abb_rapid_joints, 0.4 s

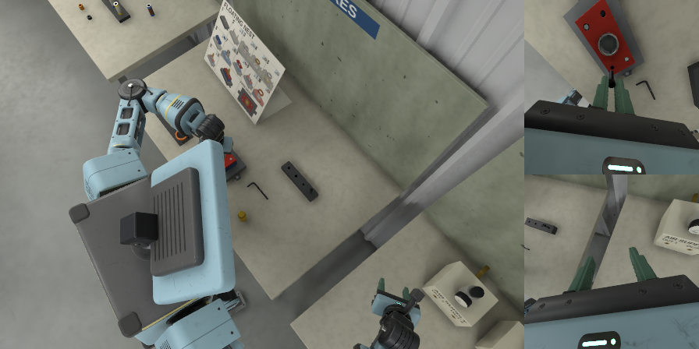R joints 71 72 -38 97 -86 72 -17, 530 -415 276, 52 38 -76, 59 -81 0, 58. L joints 79 64 -67 134 -97 97 117, 332 270 142, 0 -1 -100, 78 -63 0, 12. Torso joints 492. Base. Camera 209 -311 1390, 16 33 -93, 85 -53 -4
T_ROB_R: MoveAbsJ [70.6,71.9,-37.8,97.3,-86.2,72.4,-16.6], vmax, fine, tool0;
T_ROB_R: g_MoveTo 57.9;
T_ROB_L: MoveAbsJ [78.8,64.4,-66.7,133.7,-97.0,97.1,117.5], vmax, fine, tool0;
T_ROB_L: g_MoveTo 11.8;
Set_torso [491.6];
Set_base [0.0,0.0,0.0];

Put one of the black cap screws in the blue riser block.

T_ROB_L: MoveAbsJ [77.0,64.2,-67.7,133.0,-99.4,95.7,116.9], vmax, fine, tool0;
T_ROB_L: g_MoveTo 6.3;
Set_base [-0.1,0.2,0.0];
